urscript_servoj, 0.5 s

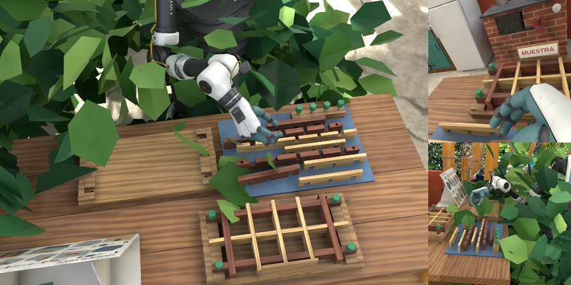R joints 18 26 110 29 -64 68, 587 -295 180, 49 63 -61, 78 -62 -2, 24, tips 15 27 124, 24 66 125, 6 66 125, -10 41 66, -21 39 59. Torso joints 349. Base. Camera 1004 -853 1172, -42 34 -84, 67 74 -4
servoj([0.3141, 0.4618, 1.9211, 0.4997, -1.1086, 1.1910])
rq_move(191)
set_thumb([0.015, 0.027, 0.124])
set_index([0.024, 0.066, 0.125])
set_middle([0.006, 0.066, 0.125])
set_ring([-0.010, 0.041, 0.066])
set_little([-0.021, 0.039, 0.059])
set_torso([0.349])
set_base([0.000, 0.000, 0.0000])

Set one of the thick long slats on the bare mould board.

servoj([0.2795, 0.5090, 1.8996, 0.6126, -1.0094, 1.1291])
set_index([0.024, 0.066, 0.126])
set_middle([0.006, 0.067, 0.125])
set_ring([-0.010, 0.040, 0.066])
set_base([0.000, 0.000, 0.0001])
